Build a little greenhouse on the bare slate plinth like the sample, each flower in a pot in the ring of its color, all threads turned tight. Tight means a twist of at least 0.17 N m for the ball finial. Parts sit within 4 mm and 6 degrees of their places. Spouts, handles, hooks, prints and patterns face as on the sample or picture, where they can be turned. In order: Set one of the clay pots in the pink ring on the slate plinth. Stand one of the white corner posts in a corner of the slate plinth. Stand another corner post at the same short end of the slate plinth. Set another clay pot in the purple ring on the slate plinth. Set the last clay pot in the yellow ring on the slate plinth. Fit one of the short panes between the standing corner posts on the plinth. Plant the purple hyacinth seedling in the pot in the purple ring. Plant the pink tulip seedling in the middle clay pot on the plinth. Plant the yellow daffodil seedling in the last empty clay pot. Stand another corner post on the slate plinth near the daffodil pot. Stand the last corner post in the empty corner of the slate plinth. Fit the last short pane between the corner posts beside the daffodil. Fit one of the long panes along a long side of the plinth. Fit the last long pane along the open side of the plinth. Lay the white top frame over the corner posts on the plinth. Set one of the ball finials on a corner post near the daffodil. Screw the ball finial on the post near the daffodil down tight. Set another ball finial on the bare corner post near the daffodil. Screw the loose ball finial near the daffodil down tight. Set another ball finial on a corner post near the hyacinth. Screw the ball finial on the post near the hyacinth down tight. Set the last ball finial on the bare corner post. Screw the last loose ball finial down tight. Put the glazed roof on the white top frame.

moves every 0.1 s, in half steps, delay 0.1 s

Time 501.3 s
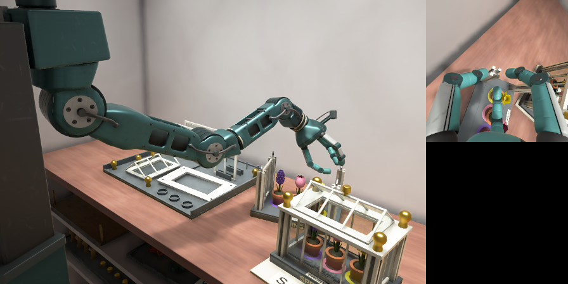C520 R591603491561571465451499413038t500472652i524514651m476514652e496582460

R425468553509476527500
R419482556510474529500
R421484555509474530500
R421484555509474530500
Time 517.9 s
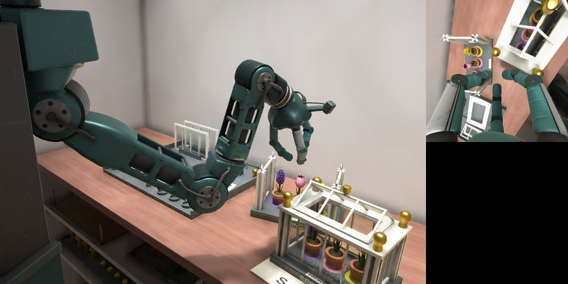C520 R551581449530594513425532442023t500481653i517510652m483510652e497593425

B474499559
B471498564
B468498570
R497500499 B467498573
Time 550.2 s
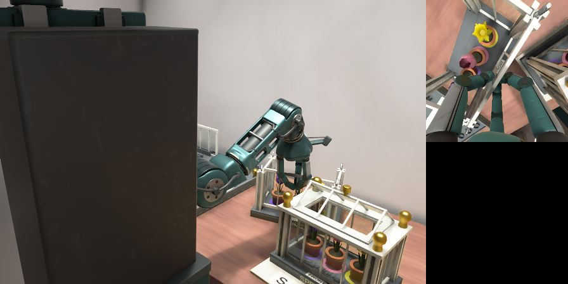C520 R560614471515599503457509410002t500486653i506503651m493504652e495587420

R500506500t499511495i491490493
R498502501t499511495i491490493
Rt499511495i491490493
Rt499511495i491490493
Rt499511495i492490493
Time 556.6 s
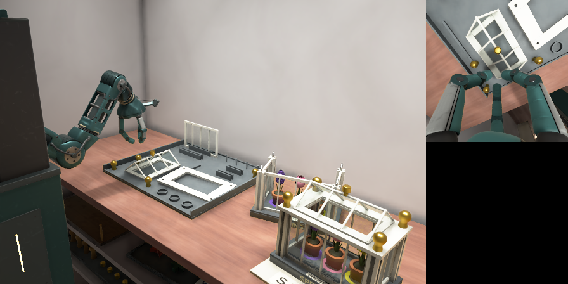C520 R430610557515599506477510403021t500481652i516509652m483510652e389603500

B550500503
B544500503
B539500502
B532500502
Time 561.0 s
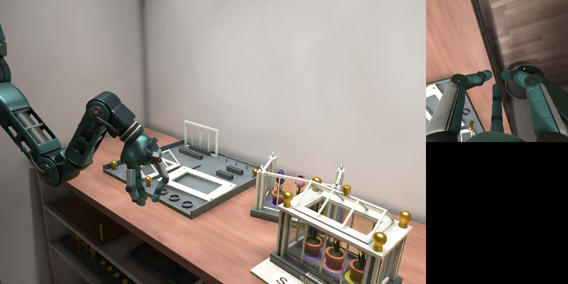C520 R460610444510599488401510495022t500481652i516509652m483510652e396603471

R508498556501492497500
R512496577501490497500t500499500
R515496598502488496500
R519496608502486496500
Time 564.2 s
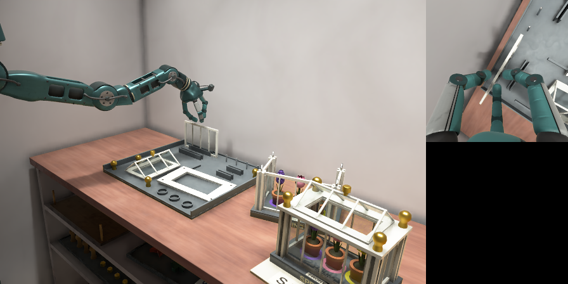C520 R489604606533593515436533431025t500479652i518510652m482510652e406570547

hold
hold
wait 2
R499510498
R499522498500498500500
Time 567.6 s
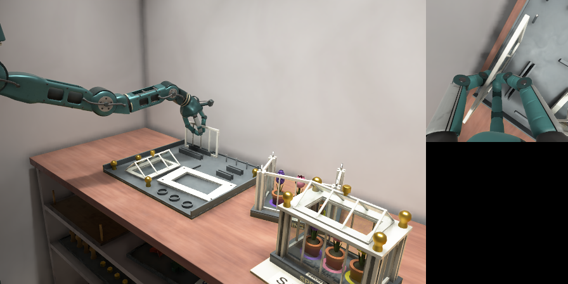C520 R488620606533593515437534430005t500483653i505503651m493504653e405574546

R492482502502498499500
R477466505502494499500
R459450506502492499500
R437442508500486500500
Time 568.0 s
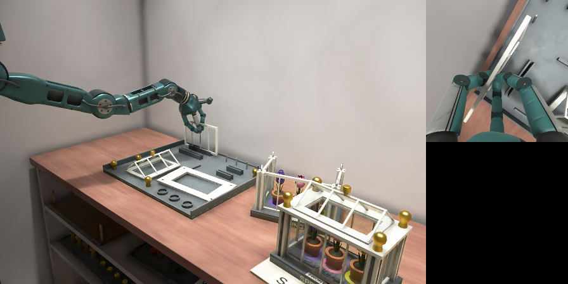C520 R486616606532593516438534429004t500483653i505503651m494504653e404577546

R416440509500482500500t500509496
R405442509500480500500t500509496
R401442511500478500500
R400442512498478501500
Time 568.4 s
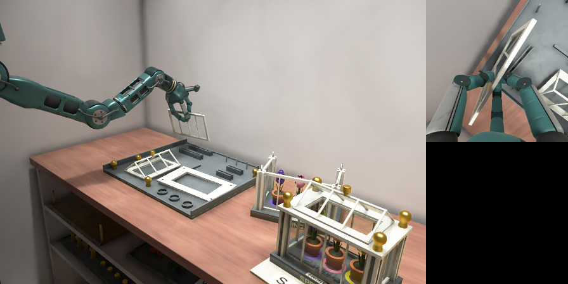C520 R471604608531593521447535423002t500485652i505503651m494504652e398587546

R401442511498478501500
R401442511498478501500
R401442511498478501500
R401442511499478503500
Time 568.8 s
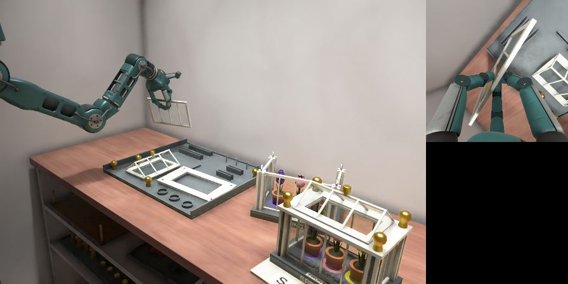C520 R451592611528593525460535415002t500485652i505503651m494504652e393590549

R401442511499478503500
R401442511498478501500
R400440512498478501500
R406442511500478500500
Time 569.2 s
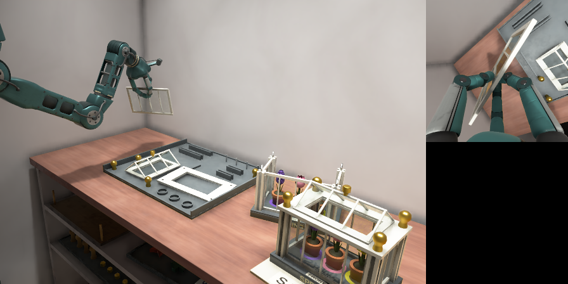C520 R430580613524593529473535410002t500485652i505503651m494504652e389589554

R415450510500480500500
R426458510499484503500
R438466510499488503500
R443474518498490501500
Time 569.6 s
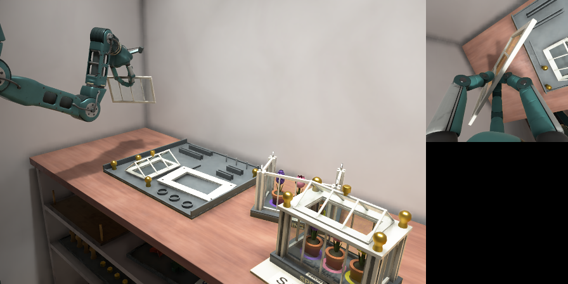C520 R412570616520593532486535407002t500485652i505503651m494504652e384584561

R440482532500492500500
R429484545500494500500
R417484555500494500500
R412482559500494500500
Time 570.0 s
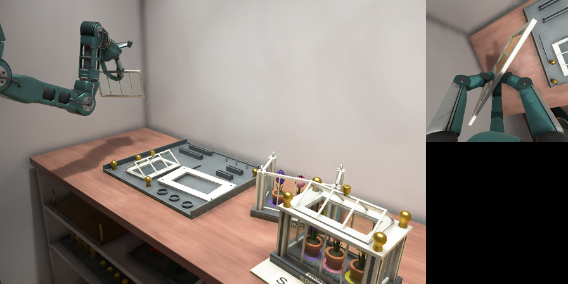C520 R399565622517593532491534406002t500485652i505503651m494504652e377580568

R414482555500494500500
R426486547
R441488538501496502500
R458490528
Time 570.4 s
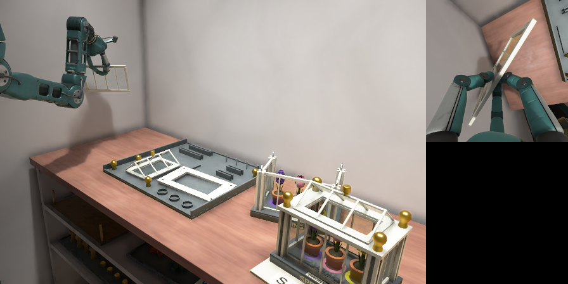C520 R382562633516593533495534406002t500485652i505503651m494504652e364576575

R471492518502498499500
R481496511502498499500
hold
hold
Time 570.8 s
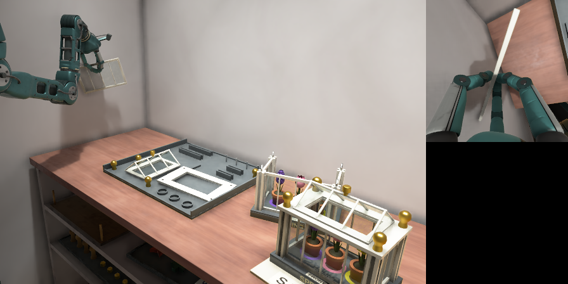C520 R375561638516593533497534406003t500484652i505503651m494504652e359574577

hold
hold
B500500499
B500500496
B499500491
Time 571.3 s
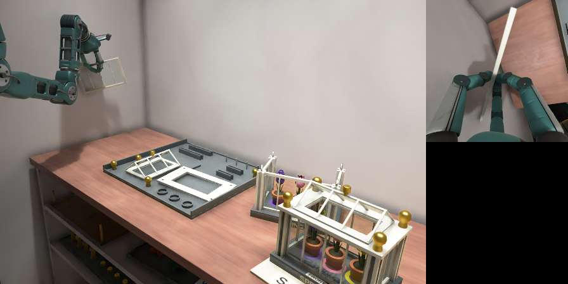C520 R375561638516593533497534406003t500484653i505503651m494504652e359574577

B499500485
B499500479
B499500474
R504500500 B498500470
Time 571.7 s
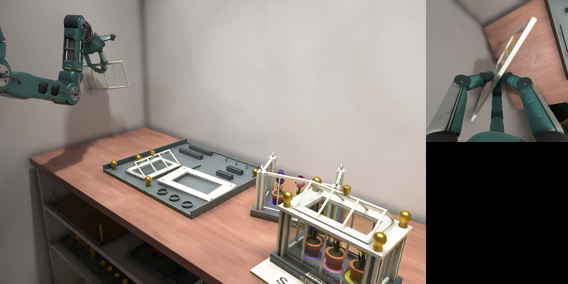C520 R382561635517593533492534406002t500485652i505503651m494504652e363574576

B497500465
B497500461
B497500456
B497500452
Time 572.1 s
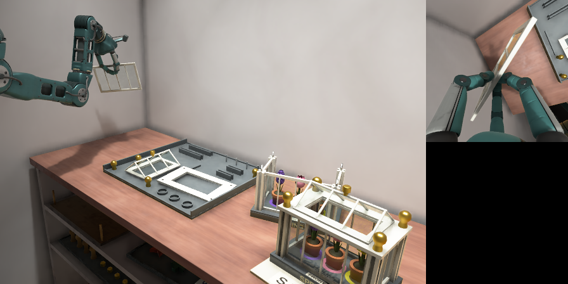C520 R398561628520593531482534408002t500485652i505503651m494504653e372574571

B497500447
B496500444
R501498497 B496500440
B495500436
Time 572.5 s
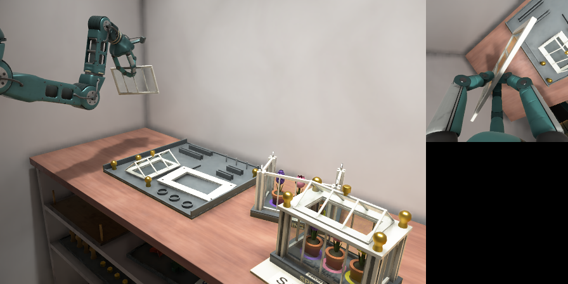C520 R420561615525593527468534412002t500485652i505503651m494504653e384574563

B496500432
B495500429
B495500426
B495500423
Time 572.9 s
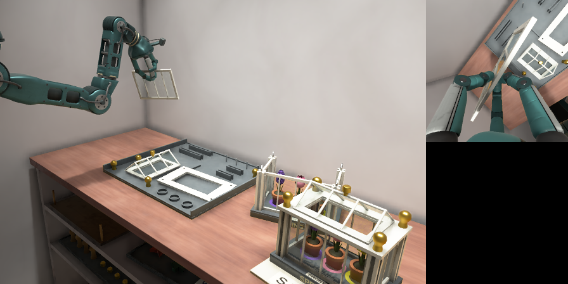C520 R444561593530593522451534420002t500485652i505503651m494504653e398574550

R499498498 B495500420
B494500418
B494500416
R499498498 B494500414
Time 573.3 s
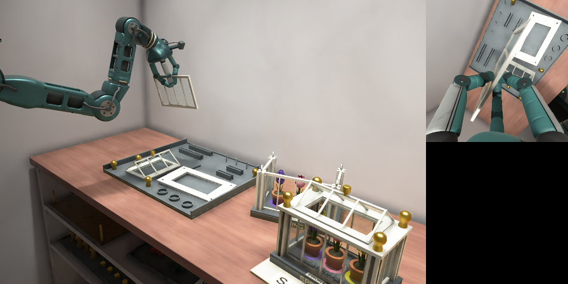C520 R465561562534593514434534433002t500485652i505503651m494504653e411574531

B494501412
B494501412
B494501410
B494501410
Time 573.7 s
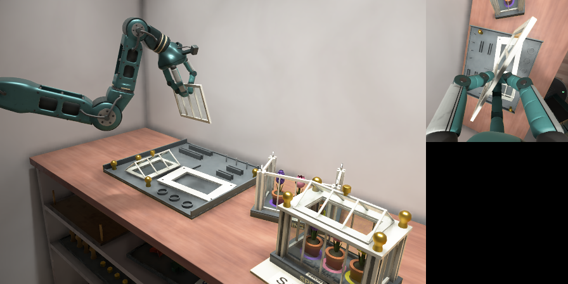C520 R480561523536593505419534452002t500485652i505503651m494504653e420574507

B494501409
B494501409
B494501410
B494501411
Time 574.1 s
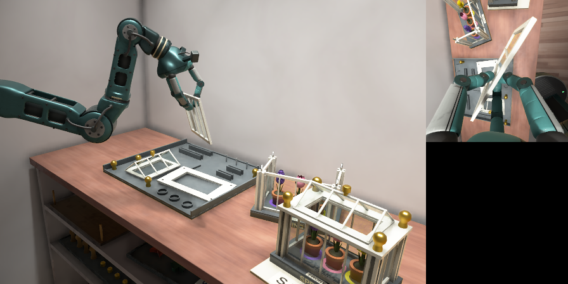C520 R485561480537593495409534475002t500485652i505503651m494504653e422574480

B494501411
B494501412
B494501414
B495501416
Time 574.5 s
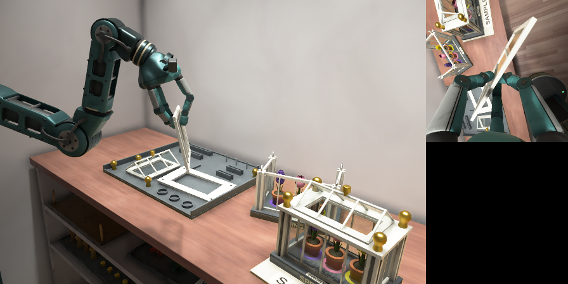C520 R478561439534593486406534499002t500485652i505503651m494504653e418574455

B495501417
B495501420
B495501422
B495501426
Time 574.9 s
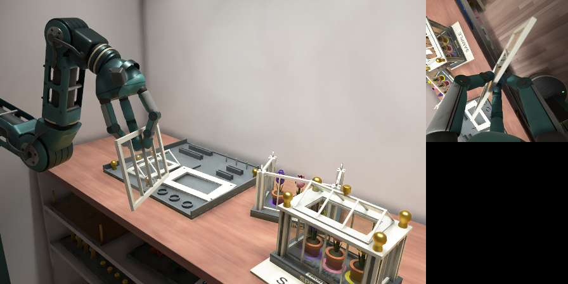C520 R463561403530593478409534521002t500485652i505503651m494504653e408574433

B495501428
B495501432
B496501435
R501500502 B496501438
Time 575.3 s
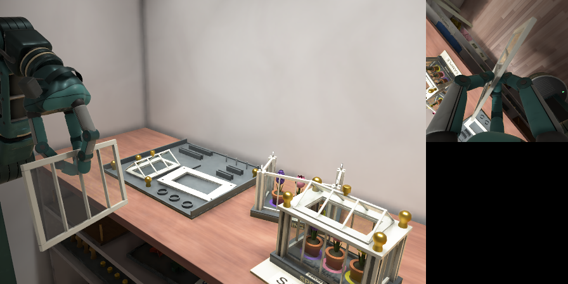C520 R443561376525593473415534540002t500485652i505503651m494504653e395574416

B497501442
B497501446
B497501450
B497501455
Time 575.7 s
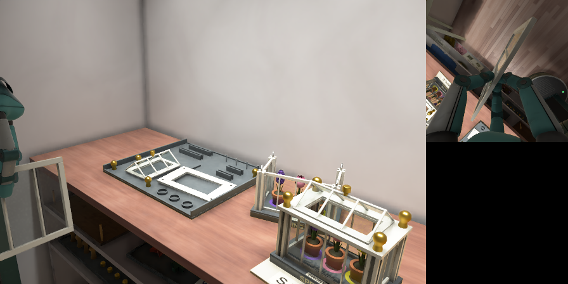C520 R423561358520593469423534553002t500485652i505503651m494504653e382574405

B498501460
R501498502 B498501464
B498501468
B498501473
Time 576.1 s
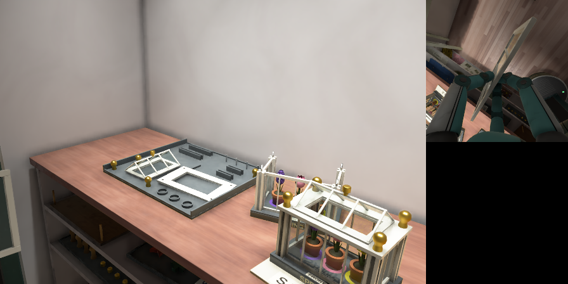C520 R408561347516593467430534562002t500485652i505503651m494504653e372574398

B499501479
R501498502 B499501483
R504500502 B500501489
B500501494
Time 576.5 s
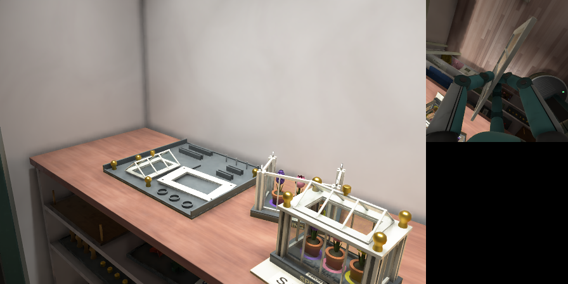C520 R400561342514593466433534566002t500485652i505503651m494504652e366574395

R501500502 B501501498
B505501503
B511501508
B518501512
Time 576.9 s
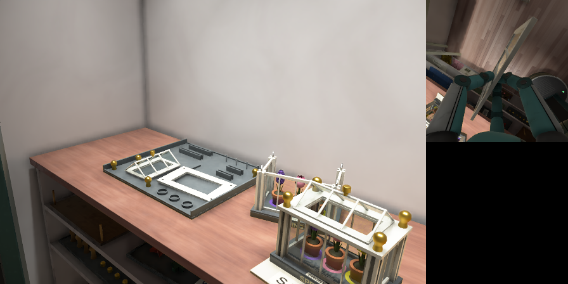C520 R401560342514593466433535566002t500485652i505503651m494504653e366574395

B524501514
B530501517
B536501519
B542501523
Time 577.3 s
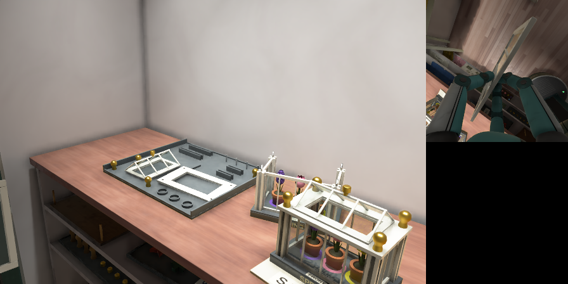C520 R415561338517593467429534561002t500485652i505503651m494504653e376574389

R502500499 B547501528
B551501533
B556501538
R503500501 B560501542
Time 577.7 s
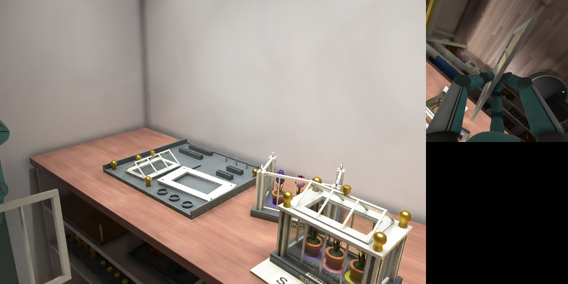C520 R438561331520593469423534553002t500485652i505503651m494504653e393574379

R503500501 B564502546
B567502550
B570502553
B572503555
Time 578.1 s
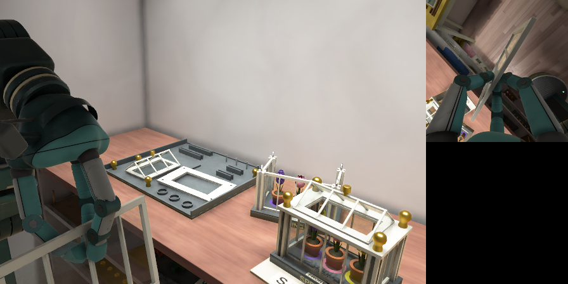C520 R471561326524593472416534542002t500485652i505503651m494504652e419574367

B574503558
B574503558
B575503559
B576504560
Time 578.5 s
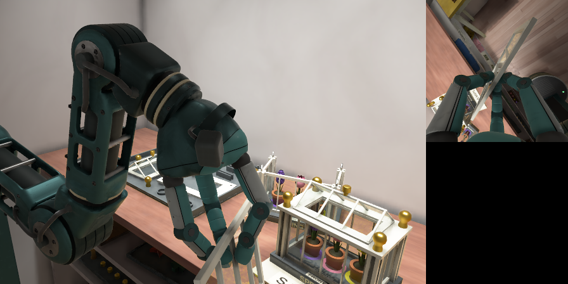C520 R509561327528593476410534527002t500485652i505503651m494504653e450574358

B576504560
B574504558
B573504557
R499498503 B571504554
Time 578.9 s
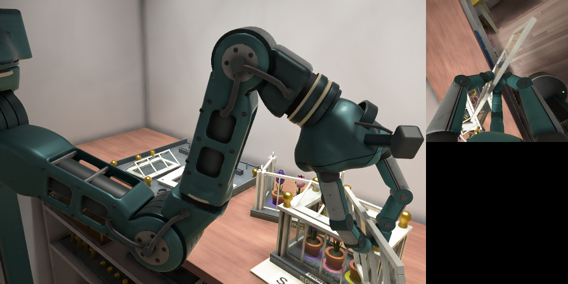C520 R548561335532593482407534511002t500485652i505503651m494504653e484574356

B569503553
B565503550
B561503548
B557503545
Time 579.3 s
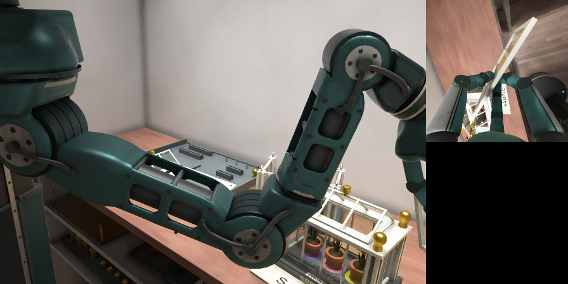C520 R581561347534593487406534497002t500485652i505503651m494504653e515574358

B553502541
B549502537
B544502533
B538502529
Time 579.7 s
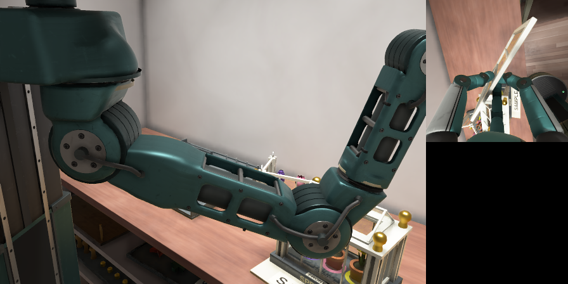C520 R604561361536593491407534486002t500485652i505503651m494504653e539574364

B532501524
R496496500 B526501518
R495496496 B520501513
B514501510
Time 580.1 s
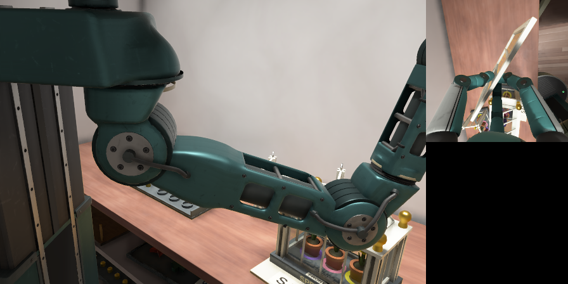C520 R618561369536593493408534479002t500485652i505503651m494504653e553574369

R496498498 B507501505
B502501504
B500501510
B499501521
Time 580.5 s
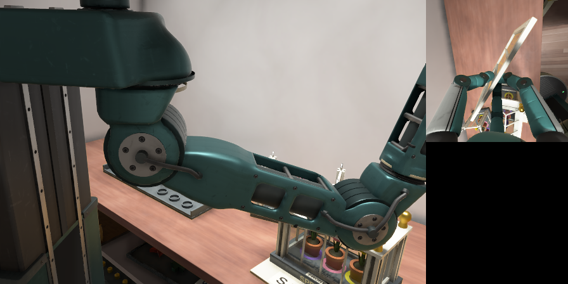C520 R620561370536593494409534478002t500485652i505503651m494504653e557574369

R500500504 B499501532
B500501540
B501501548
B500501555
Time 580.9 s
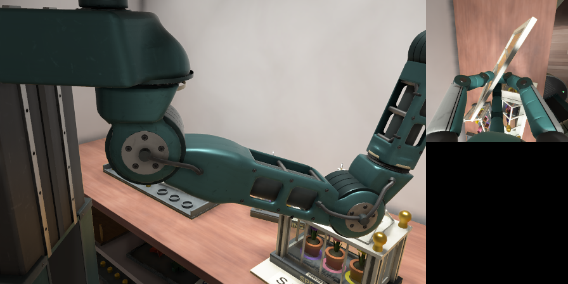C520 R619561386537593497411534470002t500485652i505503651m494504652e557574377

B500501562
R498498501 B499501568
B499501573
R499498503 B499501577
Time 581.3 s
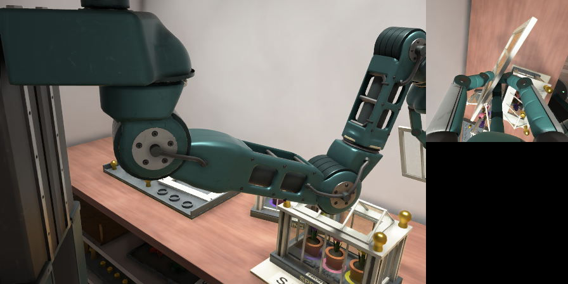C520 R614561416537593504418534454002t500485652i505503651m494504652e554574395

B500501581
B500501583
B499501584
B499501584
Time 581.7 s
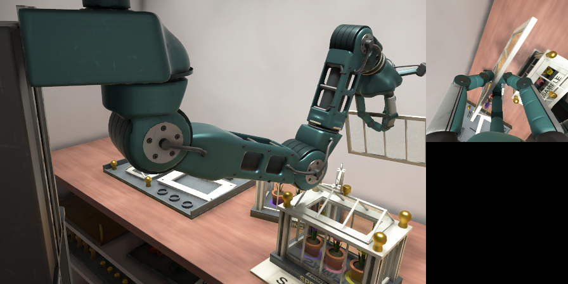C520 R599561452535593513431534436002t500485652i505503651m494504653e546574417

R497498499 B499501583
B499501581
B499501576
B499501572
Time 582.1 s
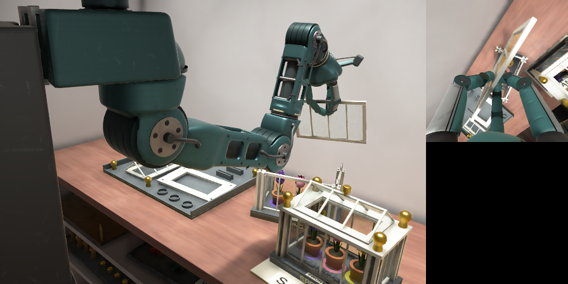C520 R575561483531593521449534421002t500485652i505503651m494504653e532574437

B499501566
B499501559
R501498497 B499501551
B498501543
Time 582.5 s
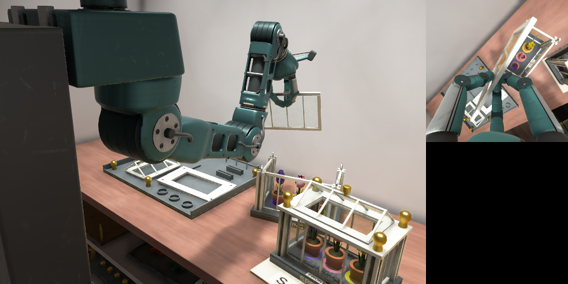C520 R552561503526593526464534413002t500485652i505503651m494504652e518574451

B498501534
B499501526
R501500497 B500502516
R503500498
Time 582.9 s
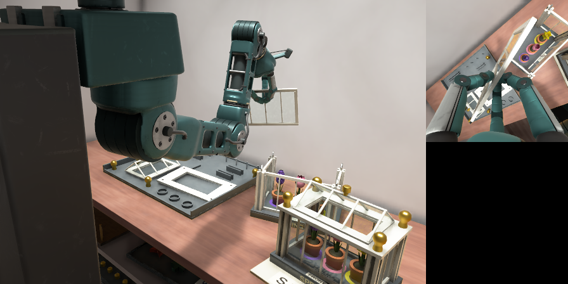C520 R539561511524593528473534410002t500485652i505503651m494504652e509574456

hold
R503498498
hold
hold
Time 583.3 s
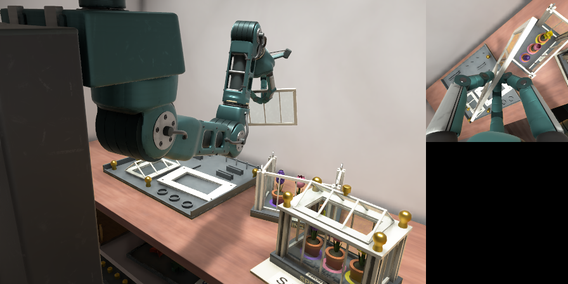C520 R539561511523593528473534410002t500485652i505503651m494504653e508574457

hold
hold
hold
R502500499 B500500500
R510504497498502501500
